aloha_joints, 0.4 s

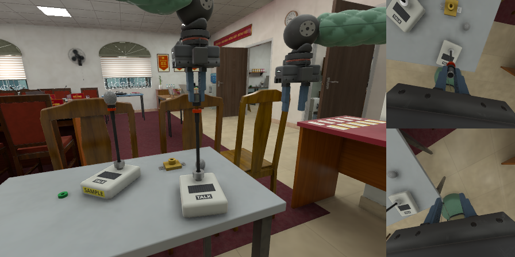R joints 116 51 -103 118 107 -89 -105, 658 -203 232, 0 0 -100, -17 -98 0, 42. L joints 126 39 -110 113 116 -83 68, 666 105 278, 0 0 -100, 0 -100 0, 17. Torso joints 497. Camera 205 247 316, 93 -27 -25, -28 -96 -3
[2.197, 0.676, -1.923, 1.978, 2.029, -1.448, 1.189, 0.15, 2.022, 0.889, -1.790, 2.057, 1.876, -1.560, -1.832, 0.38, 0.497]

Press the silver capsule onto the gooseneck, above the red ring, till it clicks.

[2.182, 0.676, -1.942, 1.990, 2.007, -1.421, 1.195, 0.00, 2.021, 0.889, -1.791, 2.056, 1.875, -1.559, -1.833, 0.38, 0.497]
